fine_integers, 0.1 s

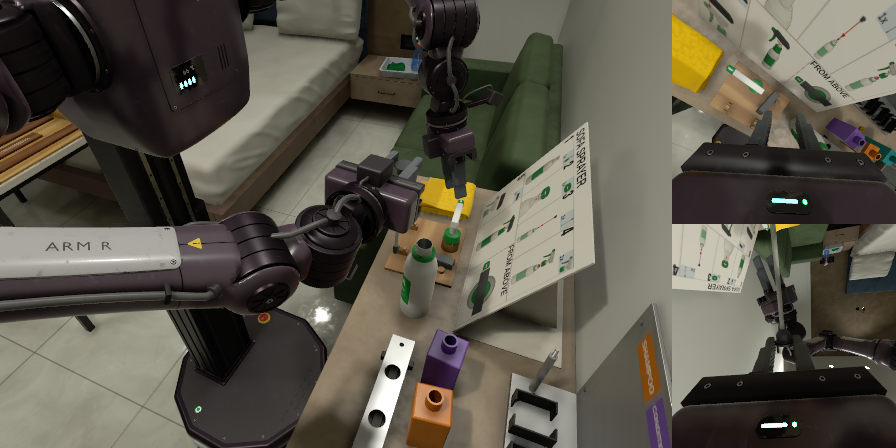R 462 -1 1211, 8 99 -11, -100 8 0, 25. L 514 183 1060, 27 -6 -96, 56 -80 21, 34. Base. Camera 590 -450 1522, -35 65 -67, 90 44 -4
46181,-59,121091,-12276,13326,10988,2471,51377,18279,105977,28323,9250,3704,3401,0,0,0

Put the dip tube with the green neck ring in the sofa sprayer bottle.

48146,2418,121606,-12232,13309,10970,2092,51678,21171,104517,26736,14502,2477,3401,-14,-8,-5
